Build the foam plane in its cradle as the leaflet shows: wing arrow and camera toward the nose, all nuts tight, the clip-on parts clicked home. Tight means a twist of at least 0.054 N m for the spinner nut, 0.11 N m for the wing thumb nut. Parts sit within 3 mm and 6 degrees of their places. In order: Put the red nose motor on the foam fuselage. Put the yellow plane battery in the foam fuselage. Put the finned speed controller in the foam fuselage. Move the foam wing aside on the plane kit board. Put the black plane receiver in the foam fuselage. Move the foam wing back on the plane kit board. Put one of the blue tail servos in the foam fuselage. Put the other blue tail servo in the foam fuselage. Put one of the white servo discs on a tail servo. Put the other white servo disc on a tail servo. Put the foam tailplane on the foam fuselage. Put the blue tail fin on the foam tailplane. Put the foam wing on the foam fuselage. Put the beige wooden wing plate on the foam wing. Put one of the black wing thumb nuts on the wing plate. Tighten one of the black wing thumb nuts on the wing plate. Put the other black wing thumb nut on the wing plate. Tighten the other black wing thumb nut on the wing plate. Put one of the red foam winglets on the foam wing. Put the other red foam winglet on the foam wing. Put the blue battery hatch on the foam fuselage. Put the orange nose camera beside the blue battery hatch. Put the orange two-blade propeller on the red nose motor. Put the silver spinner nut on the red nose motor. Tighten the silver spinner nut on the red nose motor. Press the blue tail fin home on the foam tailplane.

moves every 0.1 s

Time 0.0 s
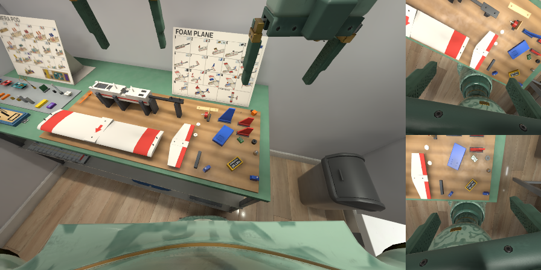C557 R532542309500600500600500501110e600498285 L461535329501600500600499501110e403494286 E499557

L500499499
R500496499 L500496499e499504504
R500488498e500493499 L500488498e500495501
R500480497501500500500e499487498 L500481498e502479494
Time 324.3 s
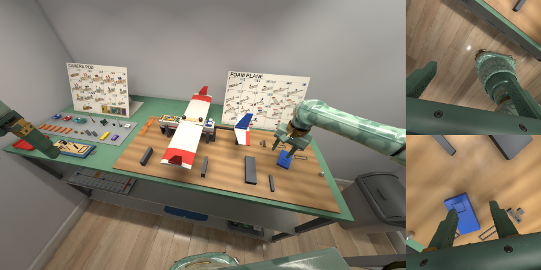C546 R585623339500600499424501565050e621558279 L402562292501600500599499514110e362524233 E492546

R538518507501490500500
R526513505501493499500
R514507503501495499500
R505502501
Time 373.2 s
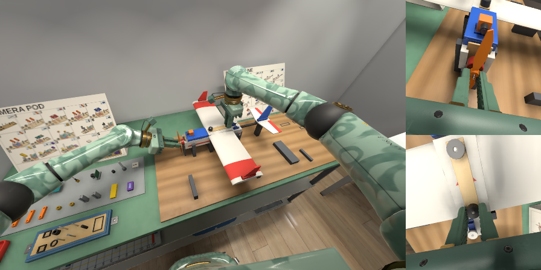C546 R527609368501600500469501595018e573555313 L469619350582550528532501405013e391576273 E492546

hold
R501502500500500500514 L499500499500500500518
hold
hold
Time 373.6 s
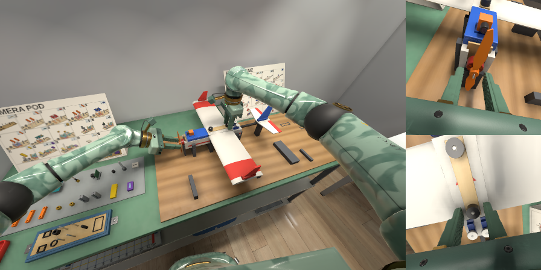C546 R527609368501600499469501595032e573555313 L469619350582550528532501405031e391577272 E492546

hold
R500498499 L499499499
R500495500 L496498499
R501490499 L492496497
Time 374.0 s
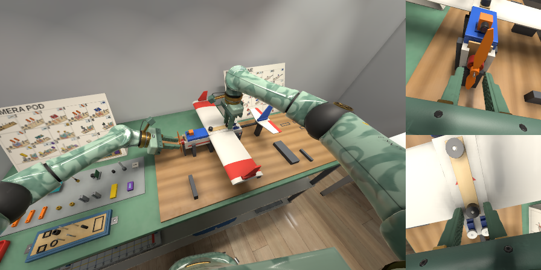C546 R527608368501600500469501595032e573555313 L468619350582550528532501405031e390576272 E492546

R501486498 L488493495
R506481494 L484491495501500501500
R513476488500501500500 L481490497503501503500
R522474480500502499500 L482488500507503508500
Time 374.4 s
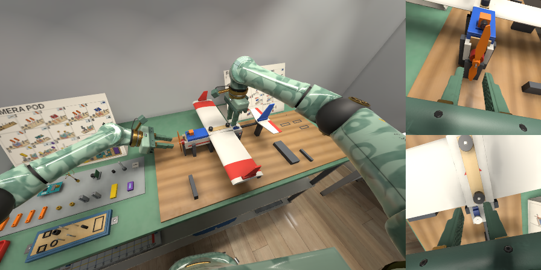C546 R531599365501600500470500595032e578551313 L461615349580552529531505405031e386574269 E492546

R531474473500503500500 L484486505512505514500e490478503
R538473467499503500500 L486485511517507521500
R542473463499503500500 L488484517520510527500
R543473461499504500500 L489483520522512532500
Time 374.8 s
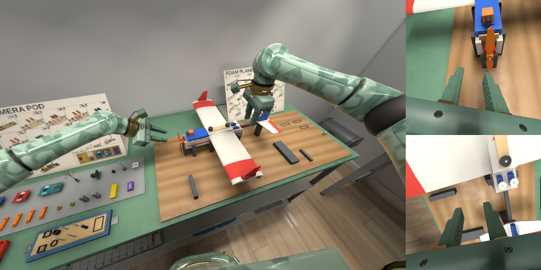C546 R546588351500600501474499597032e597545305 L455609354564568535512536408031e383564272 E492546

R544473460499504499500 L489482521521514534500
R544473460499504499500 L489481521519516535500
R544474461498503500500 L488481522516517535500
R543474461498503500500 L487481521514518536500
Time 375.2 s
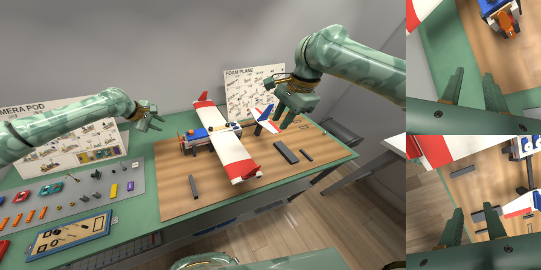C546 R565577335500600501480499598032e615538290 L450601363535583543467554423031e388553280 E492546

R543473461499504500500 L487481521511519537500
R540474463499504499500 L488480521507520538500
R536478467499503499500 L488480520504521538500
R529483474498502500500 L488481519502520535500e531475519
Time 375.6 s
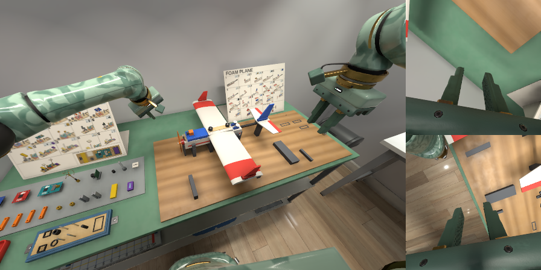C546 R579568322501600501484499599032e627535273 L445594371505589546427535441031e398543289 E492546

R520488482498502500500 L489482517500517531500e529479515
R511493490 L492485513499513525500
L495491508498509517500
L497495504499505510500
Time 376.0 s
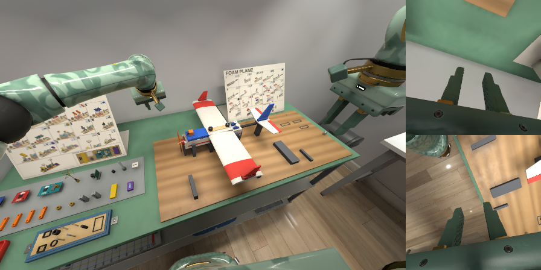C546 R584564317501600500486500599032e629534267 L442587377481587546409502459031e408536294 E492546

L498498501
R500499499 L499499500500500501500
hold
hold
L501500499
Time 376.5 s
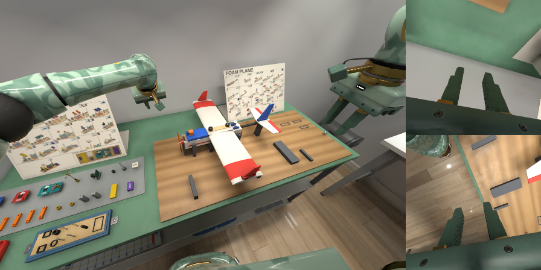C546 R584564317501600499486501599032e629534267 L441587377480587546409500459031e409536294 E492546

B500500499
B502494490
B504483474
B507472457
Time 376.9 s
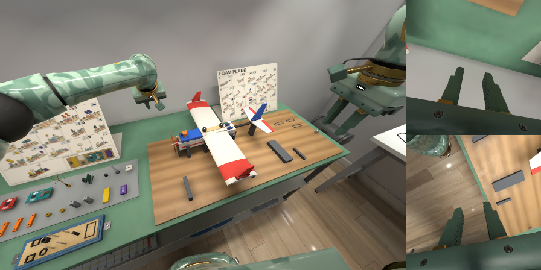C546 R585564317501600499486501599032e628534269 L442587377480587546409501460031e408536292 E492546

B509464444
B509460438
B509460438
B508464444
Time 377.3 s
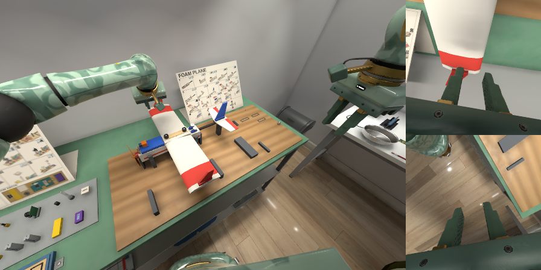C546 R584564317501600499486501599032e626534269 L441587377480587546409500459031e406536291 E492546

B507472456
B504483474
B503492487
B505491485
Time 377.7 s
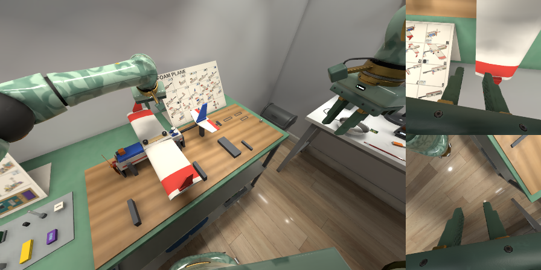C546 R585564317501600499486501599032e629534268 L441587377480587546409500459031e409536294 E492546

B511483471
B516474456
B519468446
B520466442
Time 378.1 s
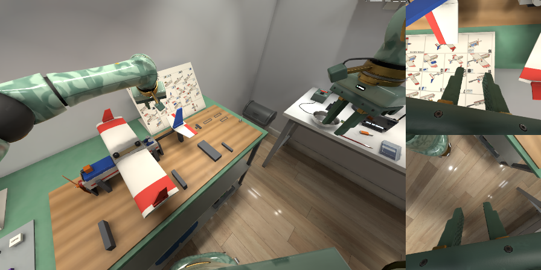C546 R584564317501600499486501599032e626534268 L441587377480587546409500460031e406536290 E492546

B520467443
B518471449
B514477461
B508486477
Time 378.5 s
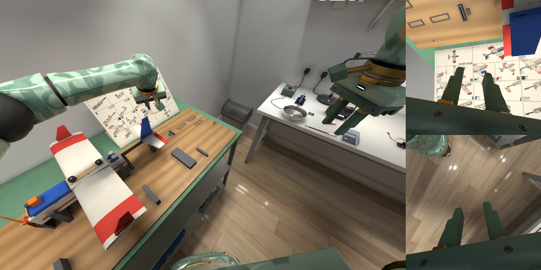C546 R584565317500600499486501599032e627534267 L441587377479587545409500459031e407536292 E492546

B504494490
B505496490
B509492481
B514487471
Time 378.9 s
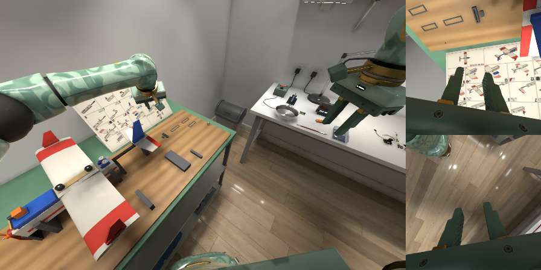C546 R585564317501600499486501599032e629534268 L442587377480587546409500459031e409536293 E492546

B518483462
B521481456
B522480453
B523479453
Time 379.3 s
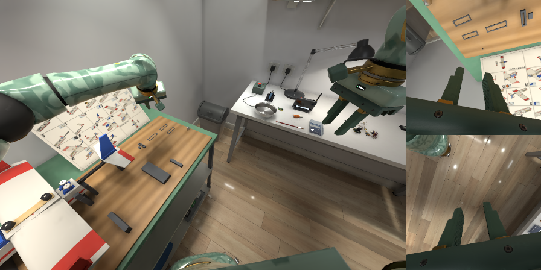C546 R585564317501600499486501599032e628534268 L442587377480587546409500459031e408536291 E492546

B522480455
B519482460
B515486467
B511490477
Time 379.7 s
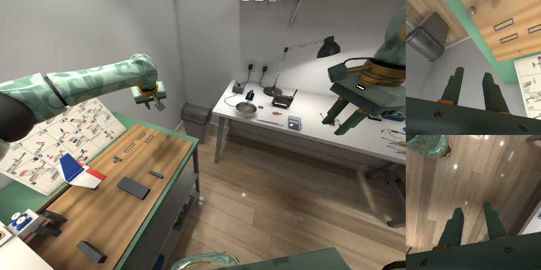C546 R584564317501600499486501599032e628534267 L441587377480587546409500459031e408536292 E492546

B506495488
hold
hold
hold
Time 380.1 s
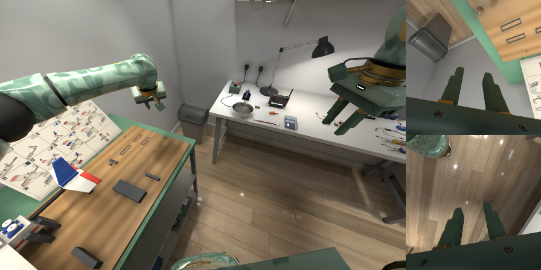C546 R585564317501600499486501599032e630534267 L441587377480587546409500459031e410536294 E492546

hold
L501506500
L500515500
L501527500
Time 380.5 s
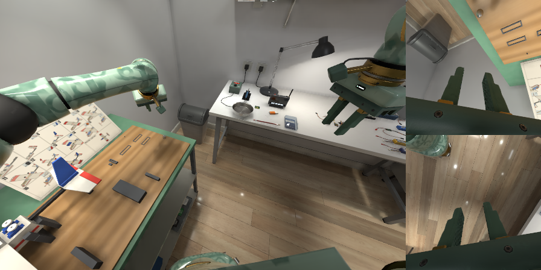C546 R584564317501600499486501599032e629534267 L441591377480587546409500459031e410538294 E492546

L502538501
L503549502500501500500
L502555502
L502552501
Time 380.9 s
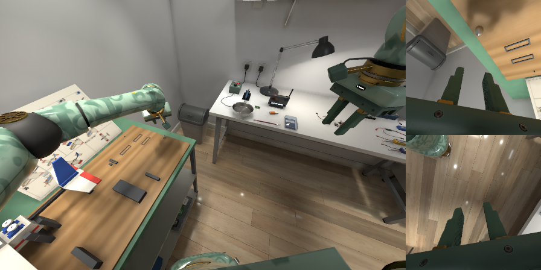C546 R584564317501600499486501599032e629534267 L442613378480587545408500460031e413548295 E492546

L502544501
L502532501
L501520500
L500509500
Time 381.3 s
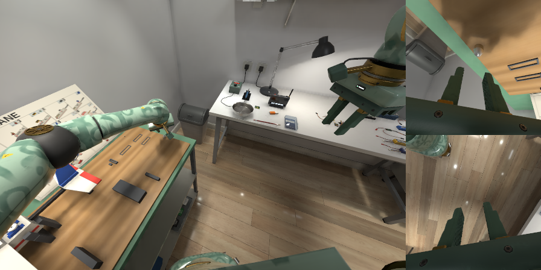C546 R584564317501600499486501599032e629534267 L443625378480587545408499460031e417557295 E492546

hold
hold
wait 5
L500502499
L499506499e501500500
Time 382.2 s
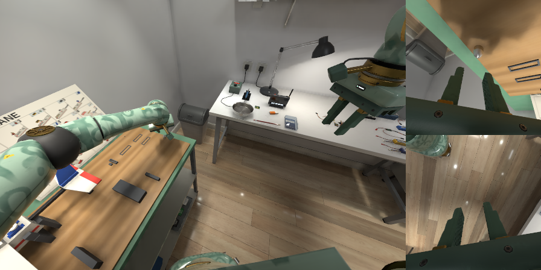C546 R584564317501600499486501599032e629534267 L443626379480587546408500460031e417557295 E492546

L499511499
L498513499
L499516499
L499518499
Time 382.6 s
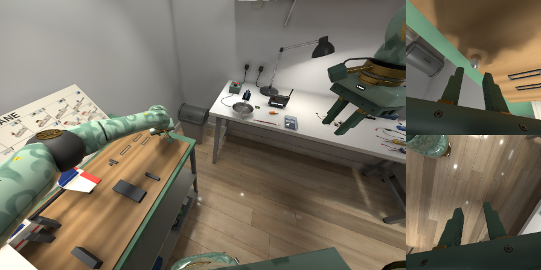C546 R584564317501600499486501599032e629534267 L442632378480587545408500460031e419560294 E492546

L500518500
L501516499
L501510499
hold
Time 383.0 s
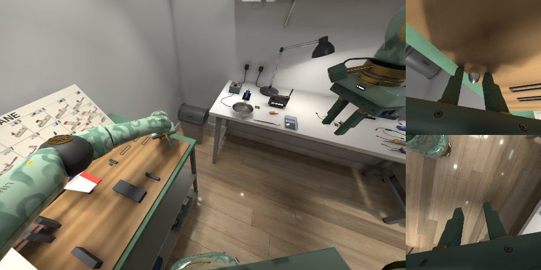C546 R584564317501600499486501599032e629534267 L442638378480587546408499460031e421564294 E492546

hold
L500500500500501499500
hold
L499500500500500500500
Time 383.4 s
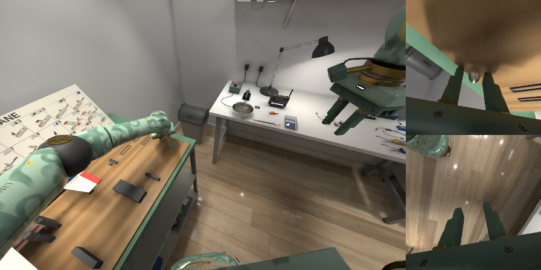C546 R584564317501600499486501599032e629534267 L442638378481587546408500461031e421564294 E492546

L499500500500500500469
hold
hold
hold
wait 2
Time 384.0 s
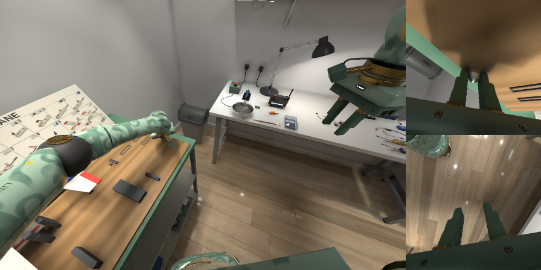C546 R584564317501600499486501599032e629534267 L442638378481587546408500461017e421564294 E492546

L500497499
L501493499500499499500
L502485497501497495500
L504478494501494489500
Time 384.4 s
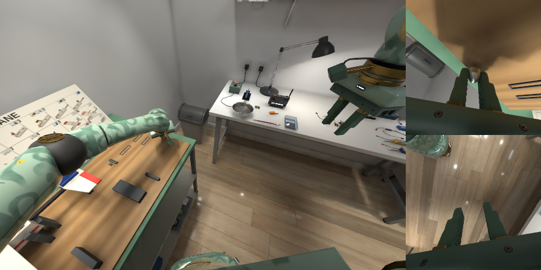C546 R584564317501600499486501599032e629534267 L443633377483587546409505458017e418562294 E492546

L507471491501490482500
L511468488501486475500e468485492
L514469485499483469500
L515471483497481466500
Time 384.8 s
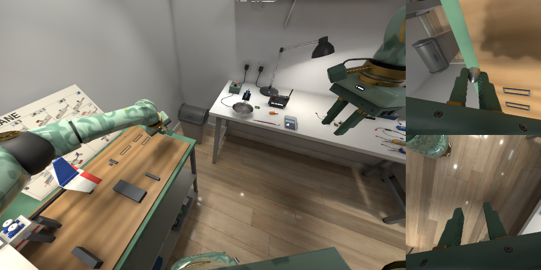C546 R585565317501600499486501599032e629534267 L448621373507589546428536440017e405557291 E492546

L515472482495480465500
L516472481493481464500
L516472481490482464500
L516471481487482465500
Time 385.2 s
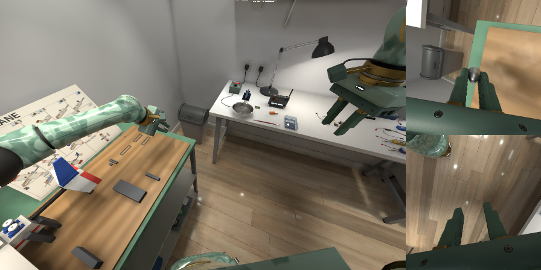C546 R584564317501600499486501599032e630534267 L454609365538582543473554421017e393557283 E492546

L516471481484483465500
L515470481482484466500
L515470481479486467500e487502489
L515470481478488468500e489503490
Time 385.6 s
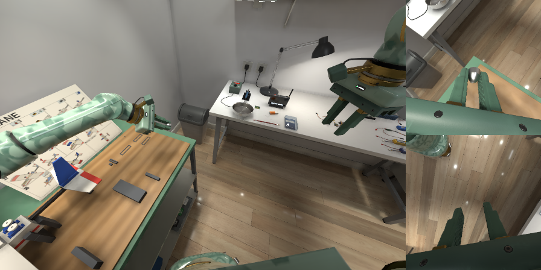C546 R584564317501600499486501599032e630534267 L461597357565567535515534407017e386558278 E492546

L513473483479490471500e492505491
L510476486481492476500
L508482489485495482500
L505489493490497488500
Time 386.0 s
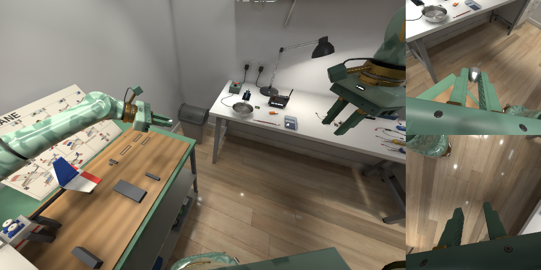C546 R584564317501600499486501599032e629534267 L465588352581552528531503405017e384560275 E492546

L502495497
L501498499
hold
hold
B500500501
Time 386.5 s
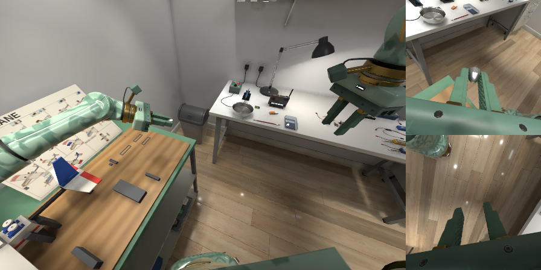C546 R584564317501600499486501599032e629534267 L465588352582550528532500405017e383561274 E492546

B494504510
B484512528
B475519545
B469522555
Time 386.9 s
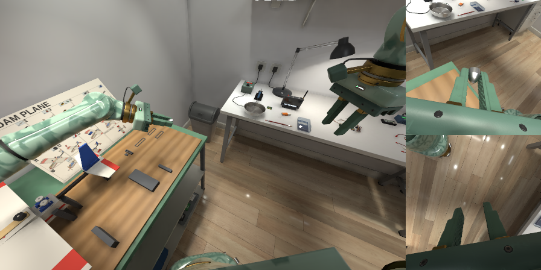C546 R584564317501600499486501599032e632534266 L465588352582550528532500405017e386561278 E492546

B468523557
B472520550
B480514535
B490508518
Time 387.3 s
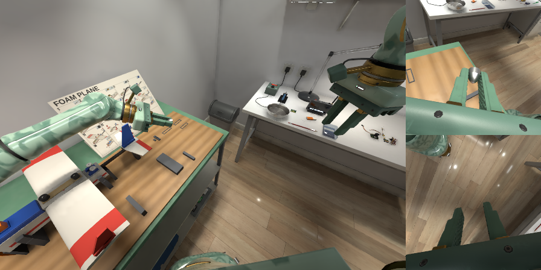C546 R585564317501600500486501599032e631534268 L465588352582550528532500405017e385561276 E492546

B493508515
B487514526
B479522542
B474528552
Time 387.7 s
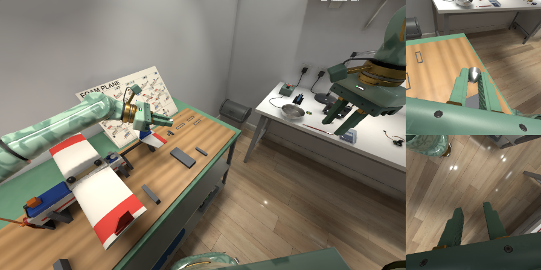C546 R584564317501600499486501599032e632534266 L465588352582550528532500405017e386561278 E492546

B473529554
B477525547
B484517533
B492509517
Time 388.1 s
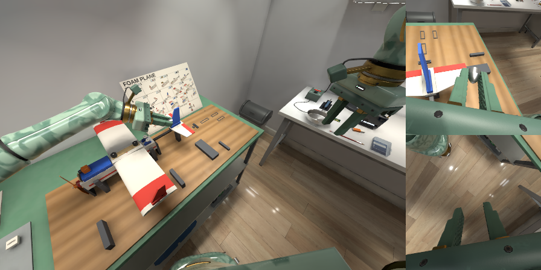C546 R585564317501600499486501599032e631534267 L465588352582550528532500405017e385561276 E492546

B494509514
B491516525
B486526541
B482533552
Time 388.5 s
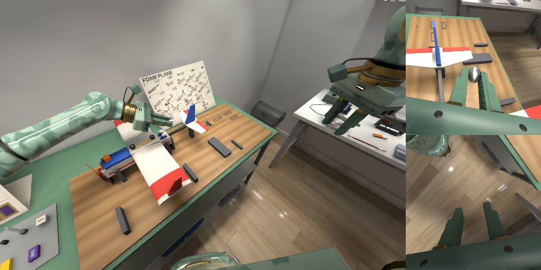C546 R584565317500600499486501599032e629534267 L465588351582550527532500405017e383560274 E492546

B481535555
B483531549
B487523537
B493513521
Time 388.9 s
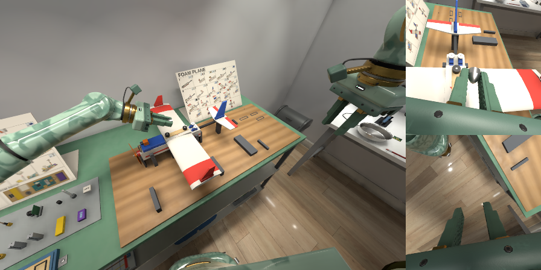C546 R585564317501600499486501599032e631534267 L465588352582550528532500405017e385561276 E492546

B497509513
B496515522
B492526539
B489535552
